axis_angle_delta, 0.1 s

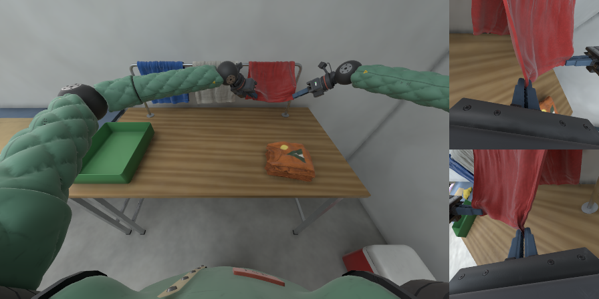R 860 -361 247, 37 66 -65, 60 -71 -38, 5. L 859 -152 248, 38 -66 -65, -59 -71 38, 3. Base. Head 0 46. Camera 145 -4 609, 69 0 -73, 0 -100 0

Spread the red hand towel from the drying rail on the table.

right position: -1.8 -0.1 3.4; rotation: 0.01 1.00 0.00 8.3; gripper: 0.4
left position: -1.8 0.1 3.3; rotation: 0.01 1.00 0.00 8.3; gripper: 0.3
base: 0.0 0.0 0.0
